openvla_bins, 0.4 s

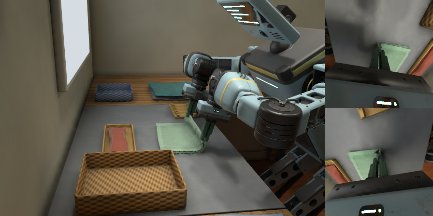R 114 27 1261, -28 92 26, 95 23 21, 5. L 148 102 1040, -27 93 26, -95 -22 -22, 4. Base. Camera 472, 2 -95 -31

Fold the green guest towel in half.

156 151 140 129 131 120 10 156 151 140 129 131 120 0 128 128 128
